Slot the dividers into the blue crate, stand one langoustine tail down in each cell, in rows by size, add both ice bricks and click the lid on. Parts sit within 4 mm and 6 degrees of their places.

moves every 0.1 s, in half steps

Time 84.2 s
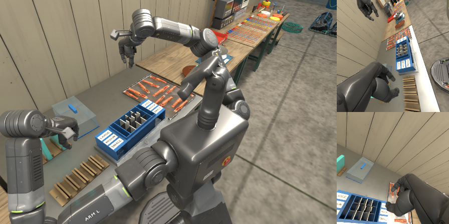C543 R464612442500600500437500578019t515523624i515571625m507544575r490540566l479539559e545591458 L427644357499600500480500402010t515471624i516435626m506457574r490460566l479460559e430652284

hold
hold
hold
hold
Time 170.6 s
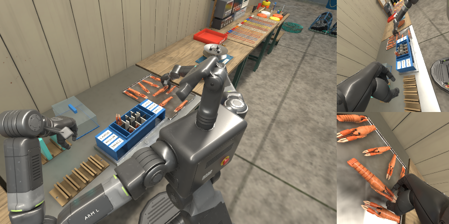C543 R513722555517597520423500563013t515526624i515566626m507543574r490540566l479539560e581645486 L426645357500600500480500402010t515471624i516435626m506457574r490460566l479460559e430653285

Rt500503500i500497500
Rt500502500i501496499m500500499l500500499
R502494499t500505499i501494498m500500497r500500497l500500498
R497474495l501500497
R492450488t500507499i500493499m500500497
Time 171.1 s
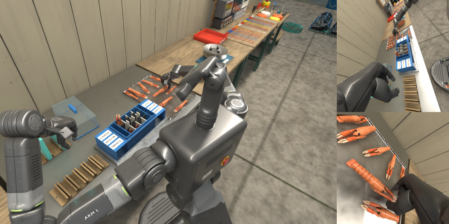C543 R513720555517597520423500563012t515527624i515564625m507544572r491540564l479539558e582644486 L426645358500600500480500402010t515471624i516435626m506457574r490460566l479460559e430653285

R486420480502500499500i501494499m500500497r500500497l501501497
R483400475m500500497
R480390474503500496500m500500497r499500497l500500498
R480386474503500496500m500500497r499501498l500501498e506442495 Le500498500
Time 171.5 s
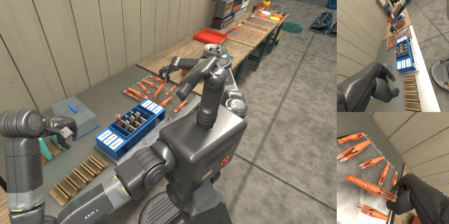C543 R510702551518596521423500563012t515527624i516564626m507544568r490540561l479540555e585636486 L426645357500600500480500402010t515471624i516435626m506457574r490460566l479460559e430653285

R481386476504500495500e500438491
R485388479508500494500
R489384483508498494500t501507498m500501499r500501499l500501499
R491388482508494494500
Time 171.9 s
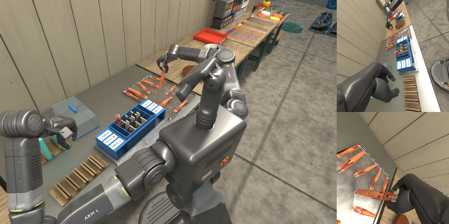C543 R506679546521594526422500563012t515527624i516564626m507544566r490541559l479541553e585624484 L426645357500600500480500402010t515471624i516435626m506457574r490460566l479460559e430653285

R484406459509488491500
R472430431512482489500e500454487
R462452407515480490500e498458487
R458470396517480489500e492464488
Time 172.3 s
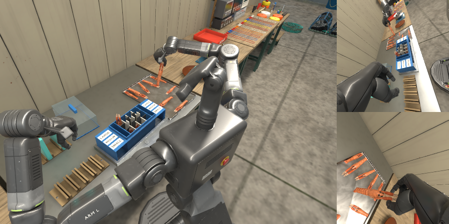C543 R502664537524591535417500556012t515528624i516564626m507545566r490542559l478541553e585615482 L426645358500600500480500402010t515471624i516435626m506457574r490460566l479460559e430653285

R457482394517480489500e483468489
R455484395520480490500
R456484392520480490500
R456484392518480491500
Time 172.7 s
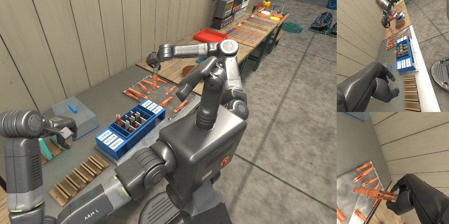C543 R492659513524582552409500542012t515528624i516564626m507545566r490542559l478541553e581609479 L426645357500600500480500402010t515471624i516435626m506457574r490460566l479460559e430653285

R457484394519482493500e452464480
R456482392521482492500e444458475
R459484393521480492500e441462472
R458482391520480494500e437466469
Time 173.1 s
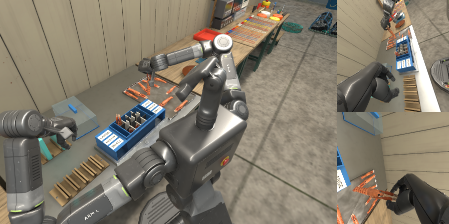C543 R482656491520572567404500529012t515528624i516564626m507545566r490542559l478541553e570602475 L426645357500600500480500402010t515471624i516435626m506457574r490460566l479460559e430653285

R460484395521480496500e435468466
R460484395521480496500e430468459
R460486395521482496500e424470453
R462486403519486497500e426474448
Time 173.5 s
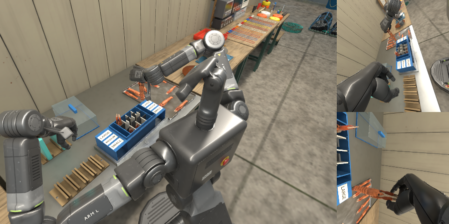C543 R473652470512560579401499515012t515528624i516564626m507545566r490542559l478541553e556595466 L426645357500600500480500402010t515471624i516435626m506457574r490460566l479460559e430653285

R469488422514490497500
R478490444510494497500
R491494473506498499500
R498496492
